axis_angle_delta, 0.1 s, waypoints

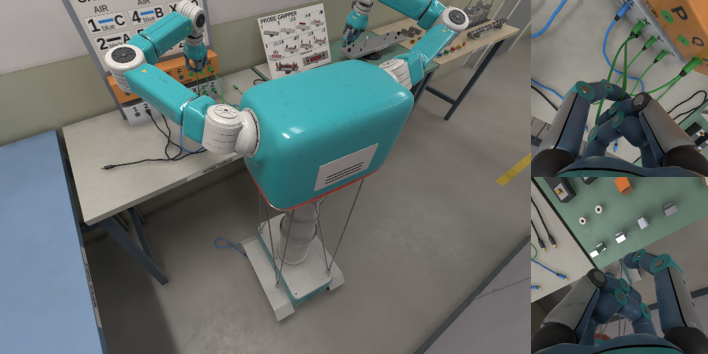R 401 -404 1117, 19 7 -98, -92 -33 -20, 0, tips 0 18 96, 15 0 123, 0 -16 67, -15 0 123. L 542 204 1073, 25 2 -97, 96 9 25, 0, tips 0 -18 96, 5 0 118, 0 16 67, -4 0 118. Base. Camera -424 404 1597, 55 -29 -78, -45 -89 1

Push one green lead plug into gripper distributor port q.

right position: -0.1 0.0 0.0; thumb: 0.0 0.5 -1.2; index: 0.0 0.0 0.0; middle: 0.0 0.0 0.8; ring: 0.0 0.0 0.0
left position: 0.0 0.0 1.0; rotation: 0.07 -1.00 0.01 0.5; thumb: 0.0 -0.6 -1.1; index: -1.1 0.0 -0.7; middle: 0.0 0.1 0.9; ring: 1.1 0.0 -0.7
base: 0.0 0.0 0.0
